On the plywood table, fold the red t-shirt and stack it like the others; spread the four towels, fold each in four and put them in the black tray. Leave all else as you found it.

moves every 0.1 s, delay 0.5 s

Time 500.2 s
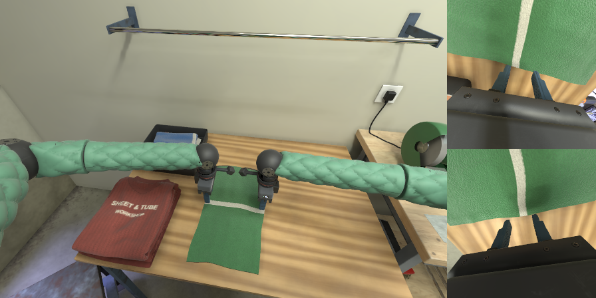C541 R538671365500600500515500599044e654601318 L486671372500600500485500401044e367591339 E500541

hold
R501499499 L501499499
hold
R501499499
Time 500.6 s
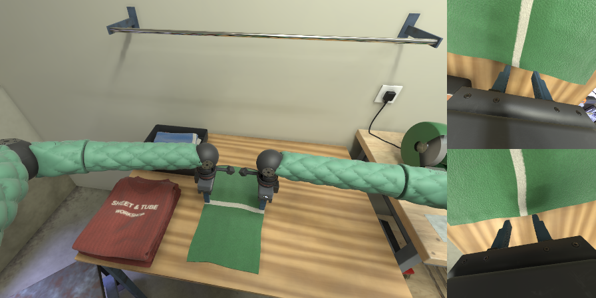C541 R538671365500600500515500599044e654601319 L486671373500600500485500401044e367591340 E500541

hold
hold
hold
R499509498 L500509500e504503502
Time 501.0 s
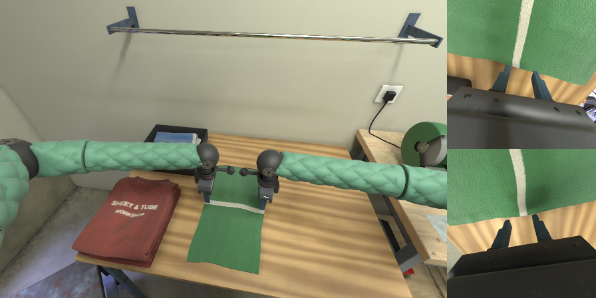C541 R538671365500600500515500599044e654601318 L486671373500600500485500401044e367591340 E500541

R498519498 L499519500
R498523498 L499523501
R498523497 L499523501
R499522497 L499523500500500499500
R499520497 L498521500
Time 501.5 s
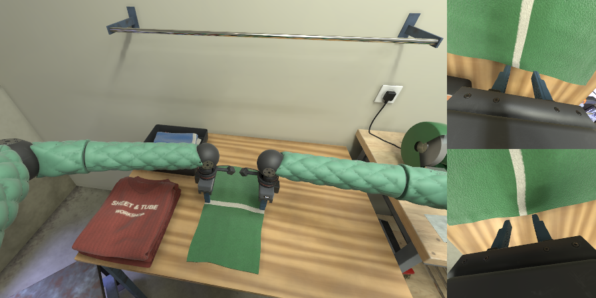C541 R538672365500600500515500599044e654601318 L486672373500600500485500401044e367591340 E500541

R499512498 L499513500
R499503499
hold
L499498499500500500497
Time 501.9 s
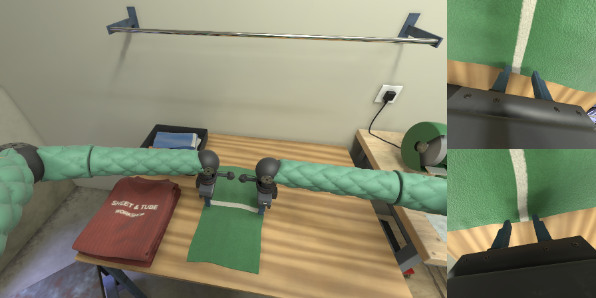C541 R538682364500600500515500599044e652606317 L486682373500600500485500401044e369596339 E500541

L499499499
R499500499 L499500500
R499501499 L499501499
R500501499 L500501499
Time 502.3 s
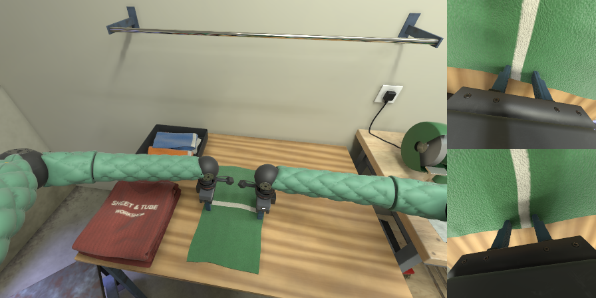C541 R538687364500600500515500599044e652608316 L486687374501600500485500401044e369598339 E500541

R500502499 L500502499
hold
L499501499500500500503
hold
hold
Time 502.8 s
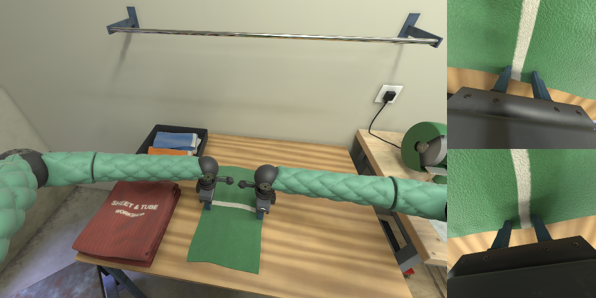C541 R537687364500600500515500599044e652608316 L486687374501600500485500401041e369599339 E500541

hold
hold
hold
hold
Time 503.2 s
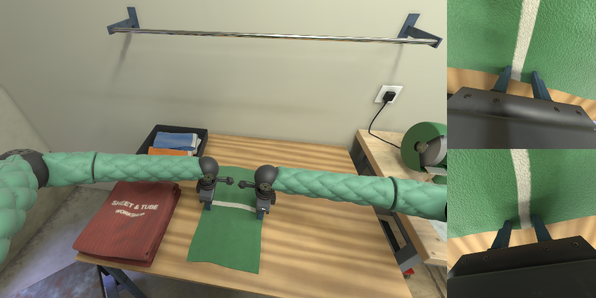C541 R538688364500600500515500599044e652608317 L486688374500600500485500401041e369599339 E500541

R500501499500500499490 L499501499500500500492
R500501499500500499490
R500501499500500500490 L499501499501500500492
R500501499500500500504
L500501498500500500500
R500502498
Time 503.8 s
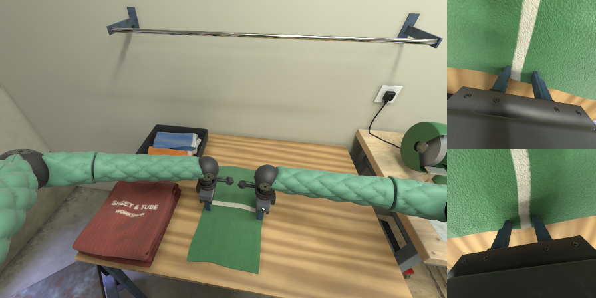C541 R537688364500600500515500599044e652608317 L486688374500600500485500401044e369599339 E500541

L499501499
hold
R500501499499500500492 L499501499500500500495
hold
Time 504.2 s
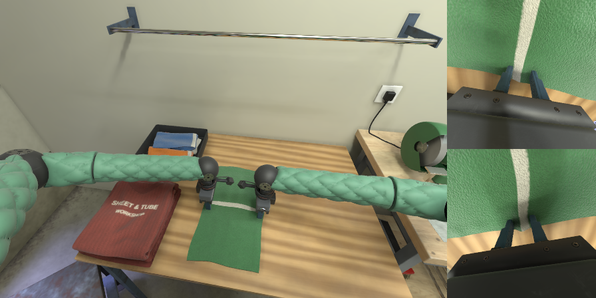C541 R538688364500600501515499599038e652608317 L486688374500600500485500401036e369599339 E500541

hold
hold
R499502498500500500495 L500502499500500500494
hold
L499501498
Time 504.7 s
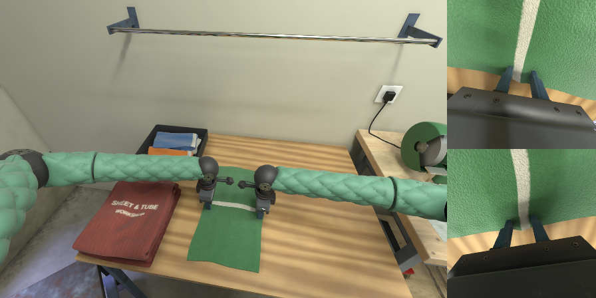C541 R538688364500600500515500599031e652608317 L486688374500600500485500401031e369599339 E500541

R500501499
R500501499500500500494 L499501499500500500495
hold
hold
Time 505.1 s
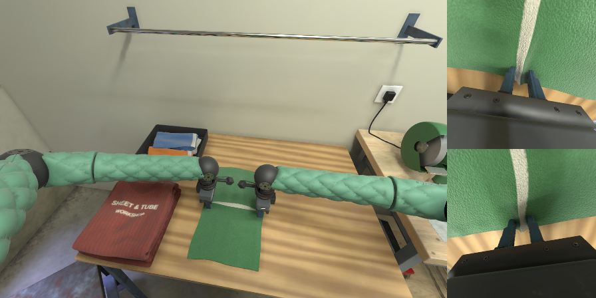C541 R537688364500600500515500599026e652608317 L486688374500600500485500401025e370599339 E500541

hold
R499502498500500500495 L499501499500500500494
hold
hold
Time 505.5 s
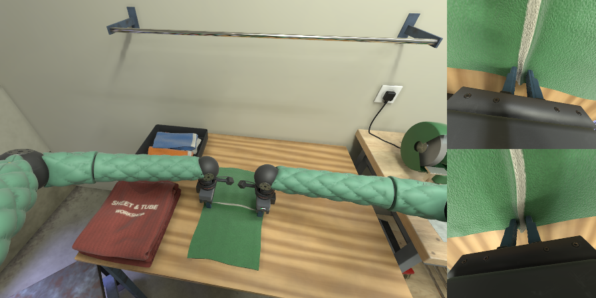C541 R538688364500600500515500599020e652608317 L486688374500600500485500401020e370599339 E500541

R500501499
R500501499500500500494 L499502499501500500495
hold
L500501498
R499502498
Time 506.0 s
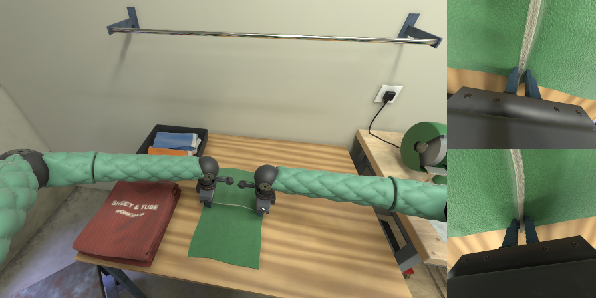C541 R537688364500600500515500599015e652608317 L486688374500600500485500401015e369599339 E500541

R499502498499500499497 L499501499500500500496
hold
R500501499500500500500
hold
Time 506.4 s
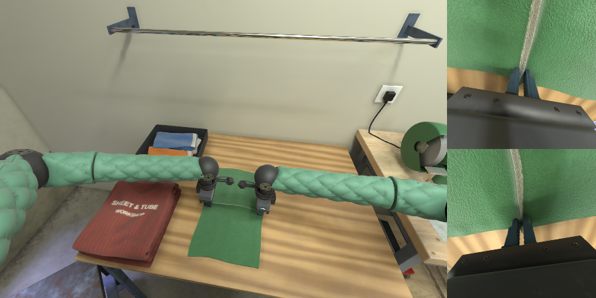C541 R538688364500600501514499599009e652608317 L486688374500600501485501401010e370599339 E500541

hold
R500502499500500500490 L499502499500500500490
hold
L499501498
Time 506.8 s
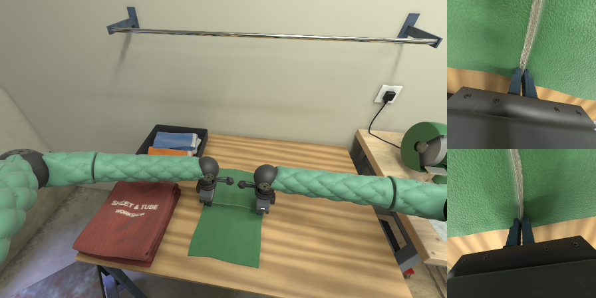C541 R537688364500600500514500599006e652608317 L486688374500600501485501401005e369599339 E500541

R500501499
hold
hold
R500502499
hold
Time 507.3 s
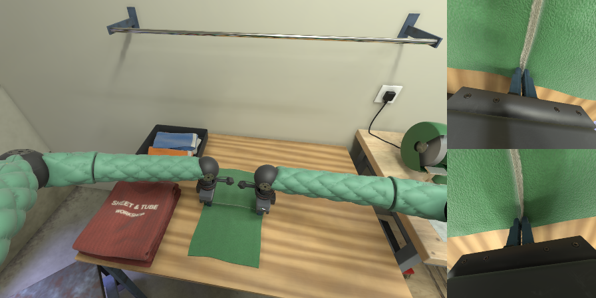C541 R537688364500600500514500599004e652608317 L486688374500600501485501401004e369599339 E500541

hold
R500500499 L499500499
R500497499500501500500 L499497499499499500500
R500490500 L499490499
R499482502 L499481500501500500500
R499473503501500499500 L499472500502500500500
R499467504502500499500 L499467500502500499500
R499463506 L499465501
R499464507502500500500 L499464502501500500500
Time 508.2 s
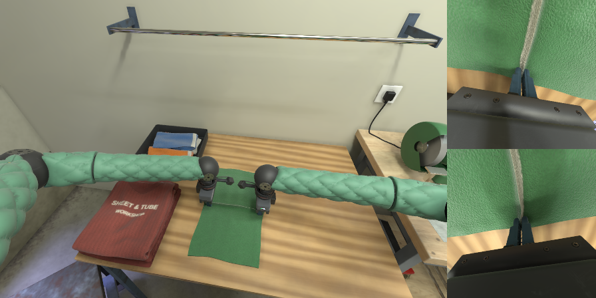C541 R538686364500600500515500599004e652608316 L486686374500600500486500401004e369598339 E500541

R498465507503500500500 L498466504502500500500e497483504
R499466507503500499500 L498466506504500500500e498483504
R498466509503500499500 L499466507504500500500e499484504
R498466509503500499500 L499465509503500499500e500484504
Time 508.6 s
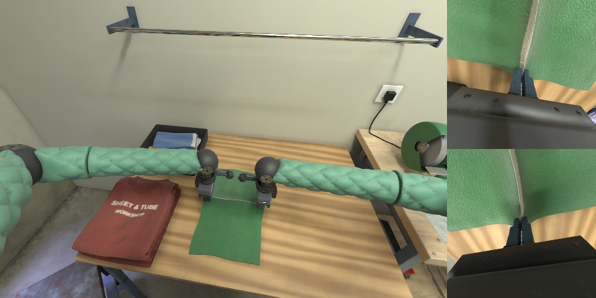C541 R537675366501600502515498599004e653603318 L486675375501600502485502401004e366592339 E500541

R499466510503500499500 L499466510503500499500
R499466510504500499500e498485509 L499466511504500499500
R499468510504500500500e497484509 L499469511504500500500
R499471509504500500500 L499471511504500500500
